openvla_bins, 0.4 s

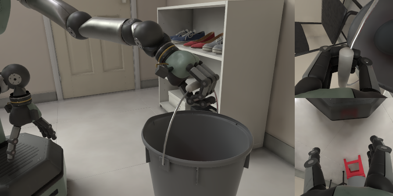R -386 155 781, 4 94 34, 44 -32 84, 126, tips 0 -75 145, 23 74 147, 0 74 147, -23 74 147. L 154 6 549, 65 72 -26, -45 63 63, 0, tips 0 2 135, 23 19 105, 0 18 103, -23 19 105. Camera 814, -4 -94 -34

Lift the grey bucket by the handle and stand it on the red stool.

128 128 128 128 128 128 255 128 128 128 128 128 128 128 128 128 128 128 128 128 128 128 128 128 128 54 128 161 136 128 120 138 128 119 138 128 120 138
